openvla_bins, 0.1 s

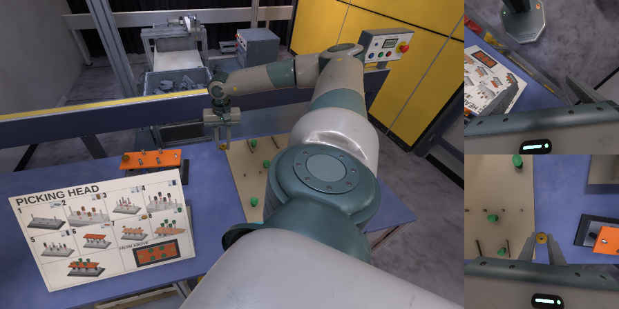R -36 -33 860, 0 71 70, -100 6 -6, 29. L -467 262 239, 0 71 70, -46 62 -63, 128. Base. Head -62 45. Camera 722, 0 -71 -70

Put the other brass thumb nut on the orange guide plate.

111 127 124 128 122 123 38 128 128 128 128 128 128 255 128 128 128 128 128
